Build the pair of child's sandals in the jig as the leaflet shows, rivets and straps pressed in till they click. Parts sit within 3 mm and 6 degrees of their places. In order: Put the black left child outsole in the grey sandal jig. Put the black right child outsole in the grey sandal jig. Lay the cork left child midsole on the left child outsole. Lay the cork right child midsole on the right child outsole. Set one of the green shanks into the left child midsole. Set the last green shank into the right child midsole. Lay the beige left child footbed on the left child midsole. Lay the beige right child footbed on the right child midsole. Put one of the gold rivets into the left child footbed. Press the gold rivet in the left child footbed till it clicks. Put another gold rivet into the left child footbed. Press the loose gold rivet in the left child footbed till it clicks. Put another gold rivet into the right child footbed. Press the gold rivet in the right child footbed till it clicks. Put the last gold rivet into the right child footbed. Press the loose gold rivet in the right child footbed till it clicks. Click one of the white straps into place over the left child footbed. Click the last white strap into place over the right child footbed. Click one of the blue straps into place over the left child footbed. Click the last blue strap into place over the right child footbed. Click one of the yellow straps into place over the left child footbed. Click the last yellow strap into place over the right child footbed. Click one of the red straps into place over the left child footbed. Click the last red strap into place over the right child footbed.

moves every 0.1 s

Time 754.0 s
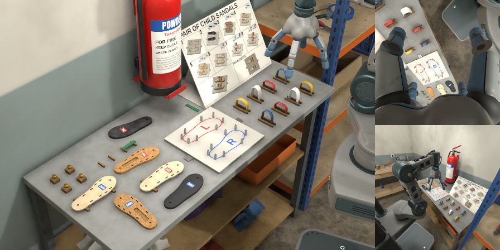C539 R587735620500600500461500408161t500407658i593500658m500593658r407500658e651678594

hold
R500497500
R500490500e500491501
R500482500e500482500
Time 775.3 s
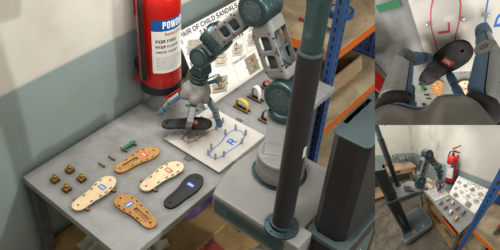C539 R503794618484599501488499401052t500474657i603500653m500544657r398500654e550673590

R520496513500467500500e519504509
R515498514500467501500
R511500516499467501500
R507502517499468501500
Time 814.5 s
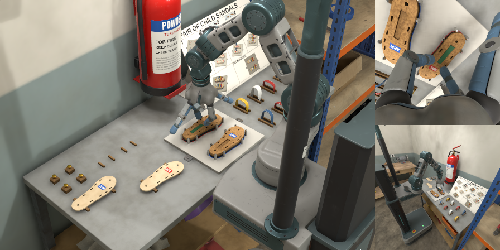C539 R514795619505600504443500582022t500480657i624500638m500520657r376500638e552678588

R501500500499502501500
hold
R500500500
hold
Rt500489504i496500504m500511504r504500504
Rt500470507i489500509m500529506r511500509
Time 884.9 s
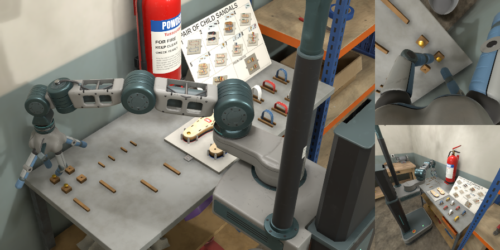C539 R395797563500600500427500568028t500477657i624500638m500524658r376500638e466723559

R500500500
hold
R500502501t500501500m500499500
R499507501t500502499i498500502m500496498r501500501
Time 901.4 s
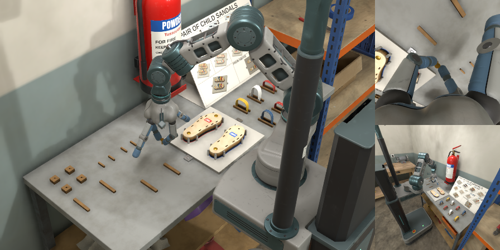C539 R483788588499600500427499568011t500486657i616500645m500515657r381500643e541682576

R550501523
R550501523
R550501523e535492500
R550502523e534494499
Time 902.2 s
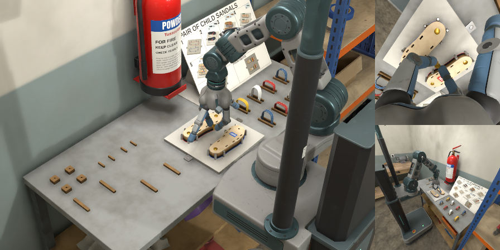C539 R526791607500600500427500568011t500486657i616500645m500515657r381500643e568675578

R548505522
R544506520
R531508514
R517510508
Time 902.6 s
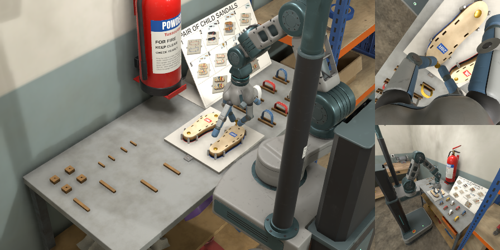C539 R544793615500600500427500568011t500486657i616500645m500515657r381500643e576675579

R506507503
R502502501500501500500
hold
hold
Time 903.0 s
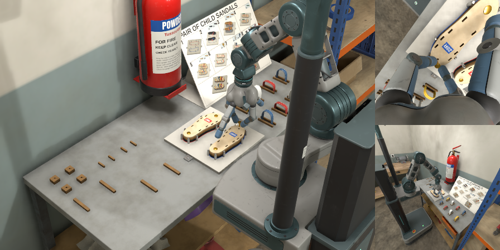C539 R546795616500600500427500569011t500486657i616500645m500515657r381500643e577675580

R499503499e500504498
R499505498
R500505498
R500505500501500500500
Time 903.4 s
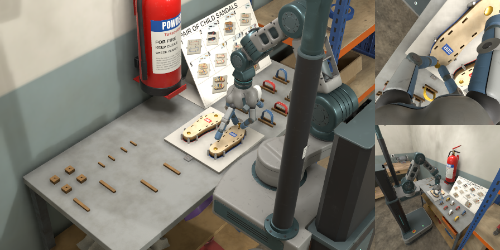C539 R546796615500600500427500569011t500486657i616500645m500515657r381500643e576677580

R500506500
R500506500
R500504500
hold
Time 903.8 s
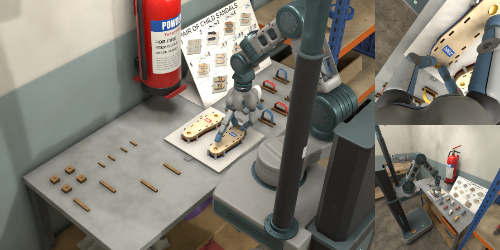C539 R546799615500600500427500569011t500486657i616500645m500515657r381500643e575677581

hold
Rt500501500
Rm500499500
Rt500499500m500501500
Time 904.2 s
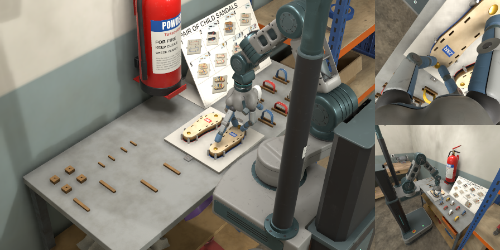C539 R546799615500600500427500569011t500485658i616500645m500515657r381500643e575677581

Rt500498500m500503500
hold
hold
R500499500t500494500i504500497m500505500r498500498
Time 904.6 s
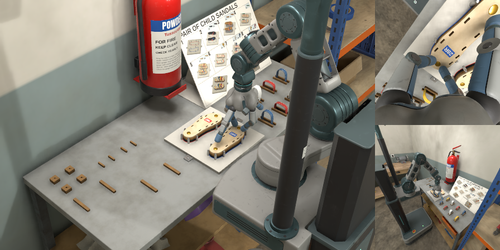C539 R546799615500600500427500569016t500483658i616500645m500518657r381500643e575677581

R501494500t500492500i506500495m500507500r496500497
R503490499499501500500i506500495r496500496
R507493495i504500496
R509498492i503500497r498500498
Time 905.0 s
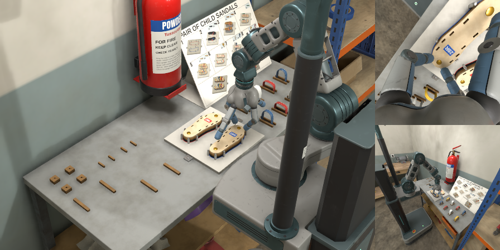C539 R547796615500600500428500569029t500476658i621500641m500524657r378500640e577676579

R509501491
R508503492r499500499
R505507495
R501511499
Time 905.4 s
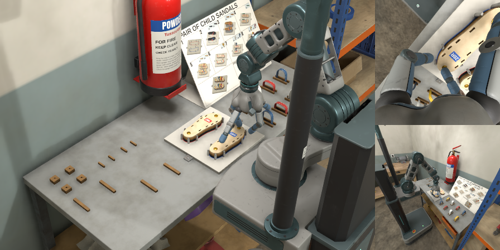C539 R550798611500600500428500569030t500475658i624500639m500525657r376500639e579675578

R500512500
R501514500
R501517499m500504503
R502519498m500507505
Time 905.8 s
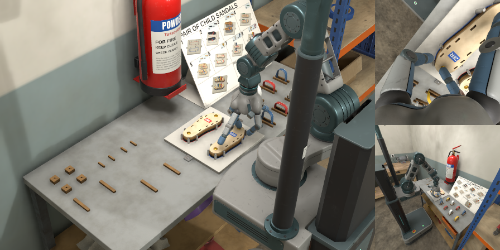C539 R549800613498600502428497569023t500475658i624500639m500517652r376500639e577676580

R504518496m500510508
R506514494m500515510r499500499
R507504493m500517512r499500499
R507493493m500519512r500500499
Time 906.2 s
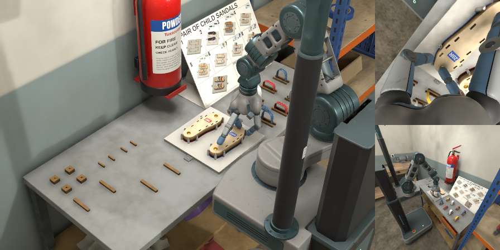C539 R549800613498600503428496569022t500475658i624500639m500516651r376500638e578676579

R505484496m500518510r501500500
R500480500m500514506
R499485500m500498499
Rm500492496r501500501
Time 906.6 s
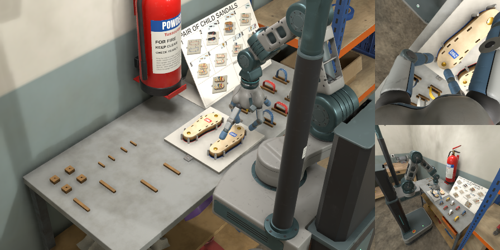C539 R550793611500600500428500569040t500475658i624500639m500534663r377500638e581673575

Rm500490495r499500500
hold
R500499500t500496500m500502498
R500491501t500490500m500509499
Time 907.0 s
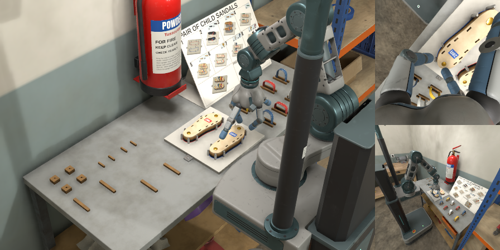C539 R550793611500600500428500569032t500475658i624500639m500526658r376500638e581673575

R501483503
R503483511
R506487521
R509491534500499499500
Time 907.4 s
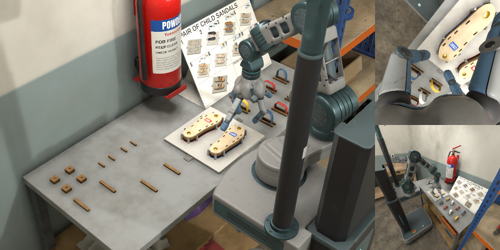C539 R552786616500600500428500570050t500466658i624500639m500534657r376500638e584672574

R512493544
R513496549e500512524
R513498551
R514500550
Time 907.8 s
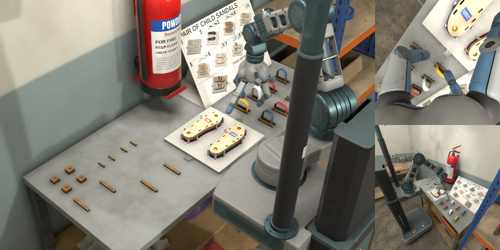C539 R557784636500600499428501569050t500465658i624500639m500535657r376500638e583676585

R513502551
R513504550501499500500
R513506549
R512508547
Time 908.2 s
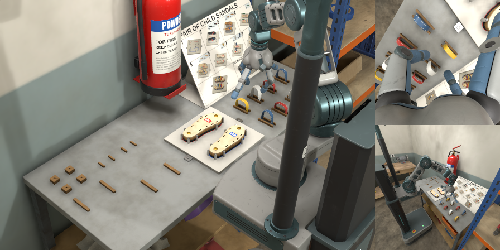C539 R562785655500600499427501568050t500465658i624500639m500535657r376500638e583683600

R511510542
R507513527
R503515512e500514510
R500510503
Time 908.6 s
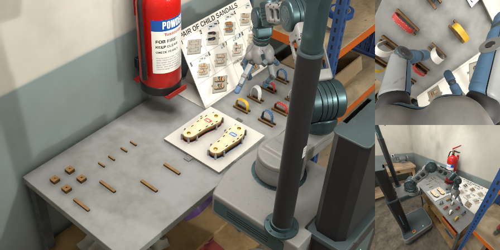C539 R567791670500600499427501568050t500465658i624500639m500535657r376500638e582691609

hold
hold
hold
R500508499
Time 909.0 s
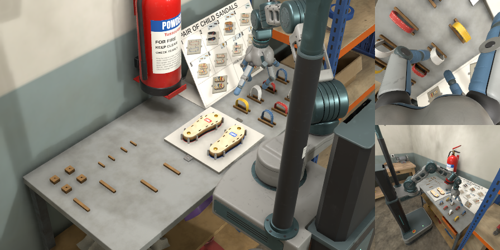C539 R566792670500600500427500568050t500465658i624500639m500535657r376500638e582691609

R500517499
R500520500
R500518499
R500514499
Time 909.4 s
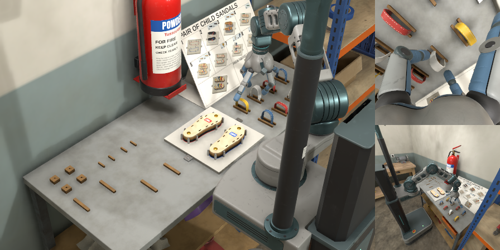C539 R567799670500600500427500568050t500465658i624500639m500535657r376500638e581694612

R500511499
R500507500
hold
hold
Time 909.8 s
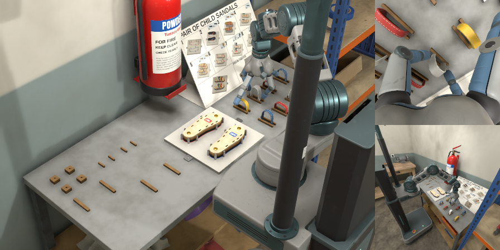C539 R567802670500600500427500568050t500465658i624500639m500535657r376500638e581696613

Rt500506500m500495500
hold
Rt500506500
Rt500506500m500495500
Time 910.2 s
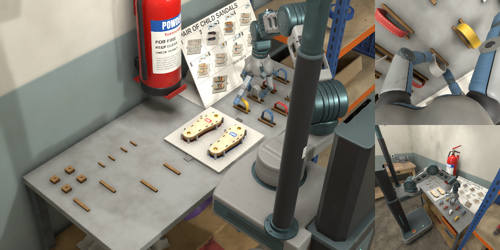C539 R567802670500600500427500568040t500471658i624500639m500530657r376500638e581696613

Rt500506500m500495500
Rt500506500m500495500
Rt500502499m500499499
Rt500513493i499500501m500480490r502500502
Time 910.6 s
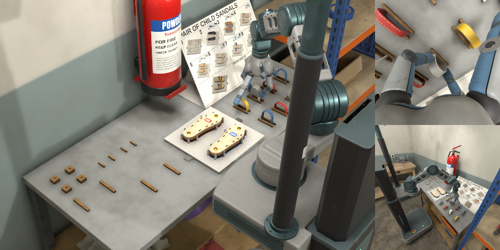C539 R567802670500600500427500568033t500476658i624500639m500528658r376500638e581696613

Rt500525485i496500504m500462477r505500504
Rt500532478i493500506m500452464r507500506
R500498500t500531480i493500506r507500506
R500490500t500529481i493500506r507500505
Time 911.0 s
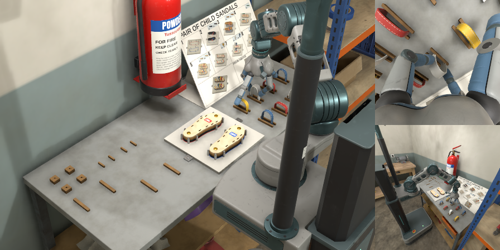C539 R567802670500600500427500568029t500479655i617500644m500527657r383500644e581696613

R499481499i493500505r507500505
R495474496t500529482i494500505r507500505
R489471491i495500504r507500505
R477476479i494500504r507500505
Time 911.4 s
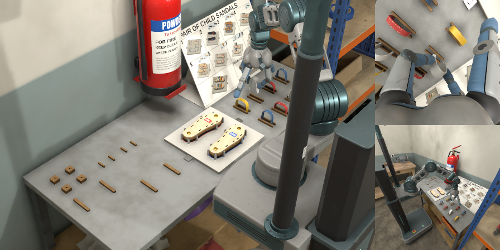C539 R563791667500600500427500568029t500479656i610500649m500527657r391500650e581690608

R465484467i498500501m500452464r507500504e489485477
R459490462
R459492461500500500500i498500501
R458494462i496500503r504500502
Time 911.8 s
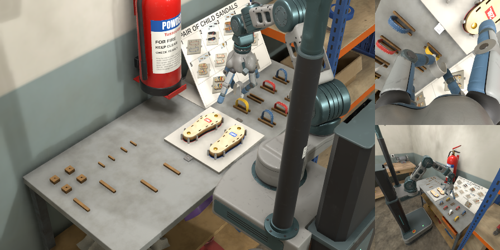C539 R546786651500600501427500568029t500479656i607500651m500527657r397500653e575683598

R457496461
R458499461m500452463r504500502
R458501461t500528482i502500498r503500501
R458502461i505500497r503500501e482499487
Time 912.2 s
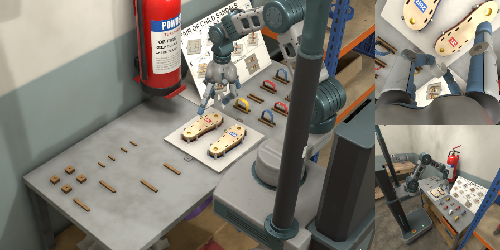C539 R527786634501600501427500568029t500479655i606500652m500527657r401500655e567679591

R458504461e481500488
R460506462e479501490
R462508466e478504492
R473510476
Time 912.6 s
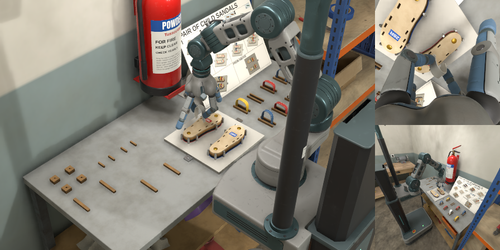C539 R511789619501600501427500568029t500479655i609500650m500527657r403500656e558680586

R486511486
R494508494
hold
hold
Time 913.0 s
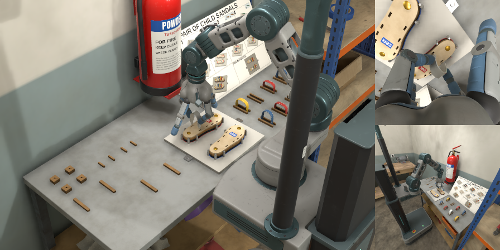C539 R508792617500600501427500568029t500479655i609500650m500527657r403500656e555681586

hold
hold
hold
R502505500501501502500
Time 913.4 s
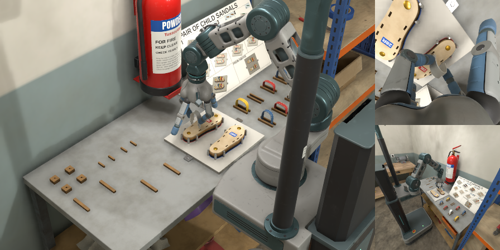C539 R508792617500600501427499568029t500479655i609500650m500527657r403500656e555681586

R503509499503501504500
R503509499502500503500
R501507499
R500505500t500528483m500452462
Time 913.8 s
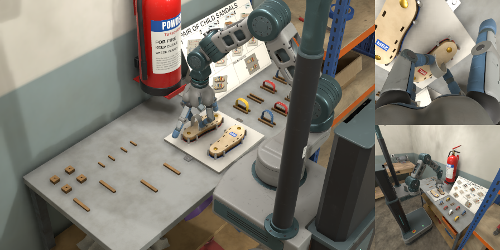C539 R509795617497600503427495569029t500479656i609500650m500527657r403500656e556681586

hold
hold
R500504500
R500508500
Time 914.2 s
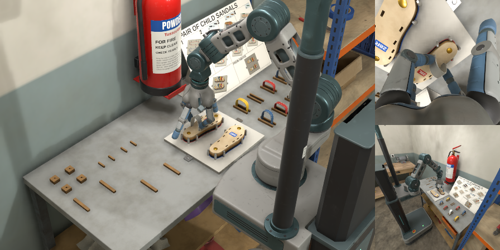C539 R509797617497600503427496568029t500479656i609500650m500527657r403500656e555682586

R500510500
R500510500
R500514500500500500500
R501517500t500530480m500454466
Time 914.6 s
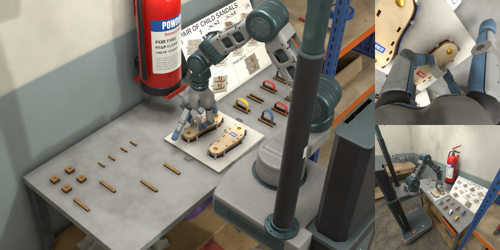C539 R509798617496600504427494569029t500478655i609500650m500526656r403500656e554683587

R501516500
R501515500
R501509500
R501502500
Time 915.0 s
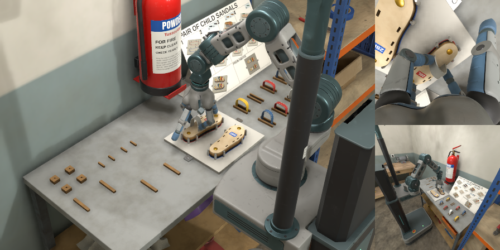C539 R509798617496600504427494568029t500478654i609500650m500526656r403500656e555683586

R501498500
R501495500
R501494500
hold
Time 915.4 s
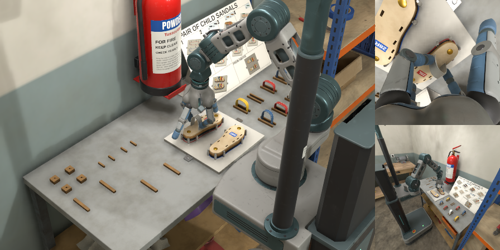C539 R509796617496600503427495569029t500478654i609500650m500526656r403500656e555682586

hold
hold
R500501499
R500503499501500500500t500523488m500463477
Rt500508496m500486494
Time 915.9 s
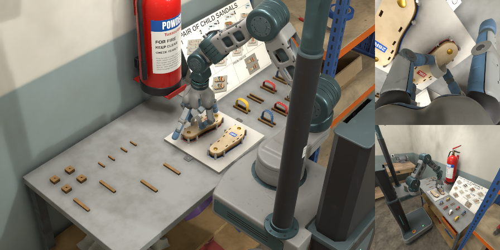C539 R509797617496600504427495568030t500478655i609500650m500526656r403500656e555682586

Rt500499500m500501500
R500500500t500497500m500503500
hold
hold
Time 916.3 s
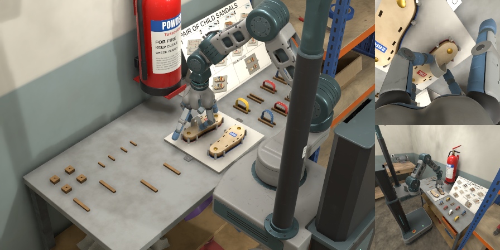C539 R509797617496600504427495568036t500475655i609500650m500530657r403500656e555682586

R500498500t500498500m500502500
R501490500
R504483502t500496501i504500497m500502500r492500496
R513482507t500495501i507500495m500503500r485500492
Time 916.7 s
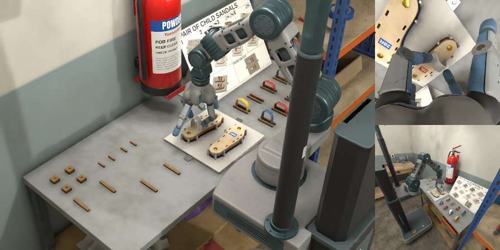C539 R510792617496600504427494568041t500472655i611500649m500531657r399500654e557680585

R525485513t500494502i510500492m500503501r485500491
R537488520499500499500i509500492r486500490
R545489525t500497501i508500493r487500490e529497500
R548490527
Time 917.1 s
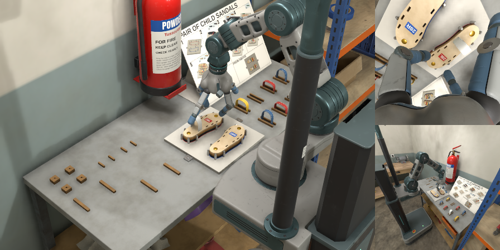C539 R527787626497600503427496568049t500467657i621500641m500534658r382500643e568677584

R550491526i503500497r493500494
R549493527499500499500i502500498r496500497
R549495527
R550496527
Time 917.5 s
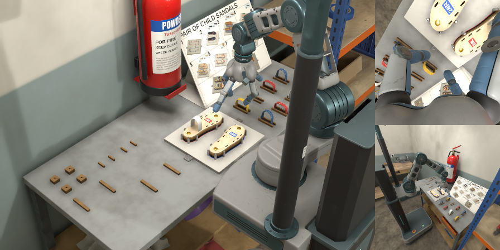C539 R546784636497600502427497568049t500466657i624500638m500534658r376500638e579676586

R550497527500500499500
R550499527
R550501528500501499500e520510511
R550503527
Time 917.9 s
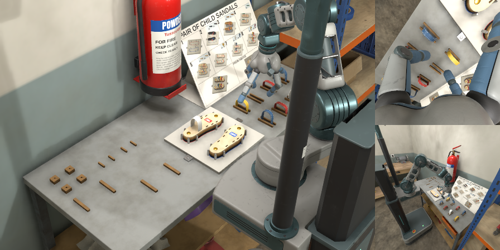C539 R570784649498600501427498569049t500466657i624500638m500534658r376500638e588678590

R550504526500500499500
R549505527500500498500
R548507527
R547508526500500499500
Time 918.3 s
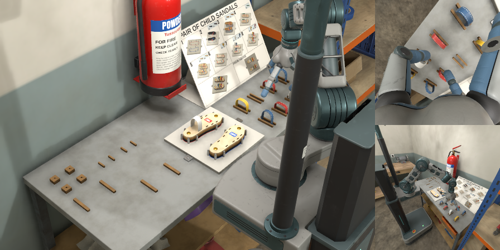C539 R591786660499600500427499568049t500466657i624500638m500534658r376500638e596683597

R544509523
R529512516500500499500
R513515508
R503510502
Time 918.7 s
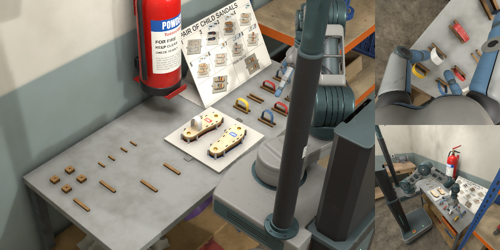C539 R602792666500600500427500568049t500466657i624500638m500534658r376500638e601689604

hold
R500500499
hold
hold
hold
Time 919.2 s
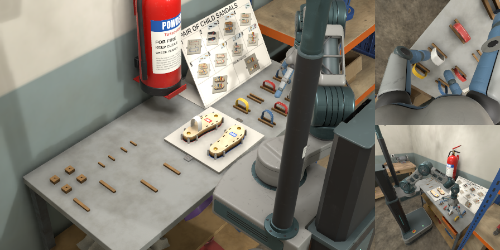C539 R602792666500600500427500568049t500466657i624500638m500534658r376500638e601689604

R499508500
R499517500e501510504
R499520501
R499517500500499500500
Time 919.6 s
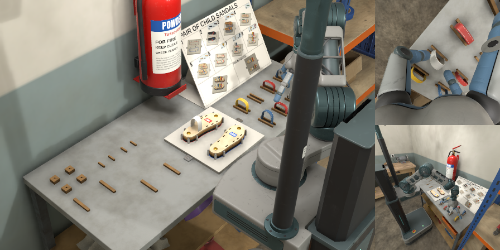C539 R602796666500600500427500568049t500466657i624500638m500534658r376500638e601693606

R499514500
R500512500
R500507500
hold
